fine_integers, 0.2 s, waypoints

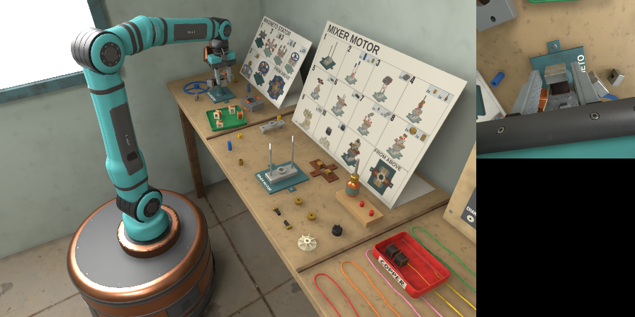R 387 467 106, 0 -1 -100, -90 -44 1, 40. Camera 545 -952 802, -7 78 -63, 100 3 -7
38654,46725,10561,26607,-16542,26,4013

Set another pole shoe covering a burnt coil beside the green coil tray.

38645,46791,9916,26664,-16574,-38,13
